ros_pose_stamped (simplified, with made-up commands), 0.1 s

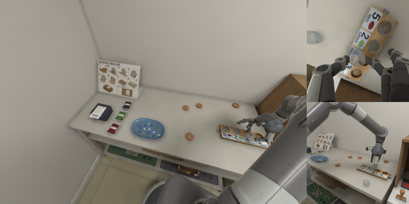R 629 -207 86, -6 7 -100, 78 63 0, 42, tips 0 -35 176, 30 95 177, 0 30 178, -30 108 170. Base. Camera 10 195 764, 60 33 -73, 48 -88 0
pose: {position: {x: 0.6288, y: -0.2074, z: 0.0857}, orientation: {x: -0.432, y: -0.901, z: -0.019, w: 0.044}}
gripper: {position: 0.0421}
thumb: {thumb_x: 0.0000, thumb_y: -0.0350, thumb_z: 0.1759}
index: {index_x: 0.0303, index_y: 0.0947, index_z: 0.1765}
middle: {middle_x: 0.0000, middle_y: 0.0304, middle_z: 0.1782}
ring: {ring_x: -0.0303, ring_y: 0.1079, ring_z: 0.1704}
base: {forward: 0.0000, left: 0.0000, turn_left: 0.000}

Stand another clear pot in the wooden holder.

pose: {position: {x: 0.6638, y: -0.2110, z: 0.0776}, orientation: {x: -0.432, y: -0.900, z: -0.021, w: 0.046}}
gripper: {position: 0.0271}
thumb: {thumb_x: 0.0000, thumb_y: -0.0262, thumb_z: 0.1740}
index: {index_x: 0.0303, index_y: 0.0943, index_z: 0.1767}
middle: {middle_x: 0.0000, middle_y: 0.0176, middle_z: 0.1751}
ring: {ring_x: -0.0303, ring_y: 0.1081, ring_z: 0.1700}
base: {forward: 0.0000, left: 0.0000, turn_left: 0.001}
